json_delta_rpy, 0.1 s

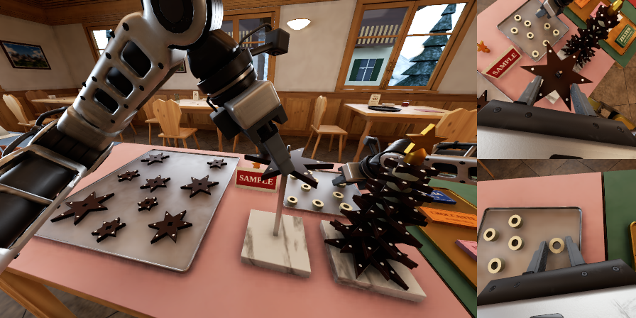R 637 -231 821, 62 16 -77, 25 -97 0, 35. L 370 11 1018, 26 -48 -84, -87 -48 0, 57. Base. Camera 129 19 1132, 87 19 -45, 21 -98 0

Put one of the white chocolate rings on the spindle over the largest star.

{"right": {"grip": 0.00}, "left": {"position": {"x": -0.1, "y": 0.5, "z": -22.1}, "grip": 0.43}}
